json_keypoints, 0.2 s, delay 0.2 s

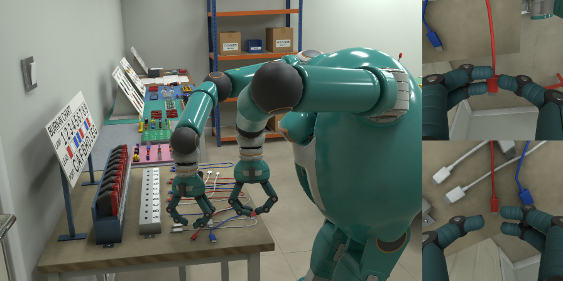R 465 92 39, -2 4 -100, -89 45 4, 19, tips 0 -19 130, 12 17 131, -12 17 131. L 310 146 82, 1 12 -99, -98 18 1, 7, tips 0 14 129, 12 -7 130, -12 -13 130. Base. Camera 521 1140 587, -11 -95 -29, -99 12 -4
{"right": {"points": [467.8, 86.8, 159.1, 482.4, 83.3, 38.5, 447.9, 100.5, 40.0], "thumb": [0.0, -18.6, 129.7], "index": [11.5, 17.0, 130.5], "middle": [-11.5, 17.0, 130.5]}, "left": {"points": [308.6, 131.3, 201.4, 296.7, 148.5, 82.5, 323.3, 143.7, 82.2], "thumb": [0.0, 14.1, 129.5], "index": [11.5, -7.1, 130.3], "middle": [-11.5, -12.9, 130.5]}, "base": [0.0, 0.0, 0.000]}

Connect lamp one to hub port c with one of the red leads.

{"right": {"points": [469.4, 77.8, 135.9, 477.9, 77.2, 14.7, 443.6, 94.3, 18.3], "thumb": [0.0, -18.7, 129.7], "index": [11.5, 17.4, 131.0], "middle": [-11.5, 17.4, 131.0]}, "left": {"points": [308.5, 131.2, 201.6, 300.1, 147.8, 82.6, 319.8, 144.3, 82.4], "thumb": [0.0, 0.4, 121.0], "index": [11.5, 3.9, 123.8], "middle": [-11.5, -0.9, 124.2]}, "base": [-0.1, -0.1, 0.000]}
